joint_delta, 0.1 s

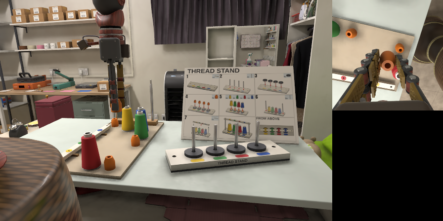R joints 11 -1 35 107 1 39 65, 470 -83 998, -1 1 -100, -98 -21 0, 30. Torso joints 259. Base. Camera -169 -351 1142, 95 18 -25, 17 -98 -3

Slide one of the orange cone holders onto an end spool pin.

R560534492462493511437495
